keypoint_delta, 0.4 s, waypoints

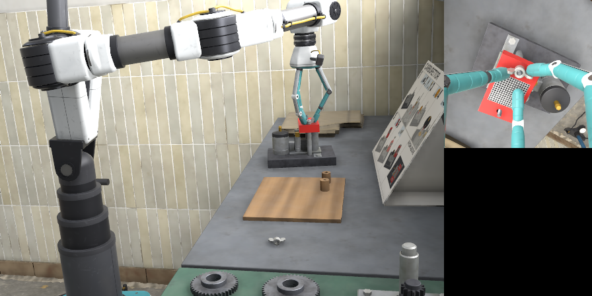R 215 338 1492, 0 100 0, -98 0 19, 25, tips 0 -18 199, 19 8 200, -16 9 199. Base. Camera 468, -2 26 96, 100 7 0

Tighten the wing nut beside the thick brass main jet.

R503500500489500486510500514t500499500i493503499m500500500 B500500500
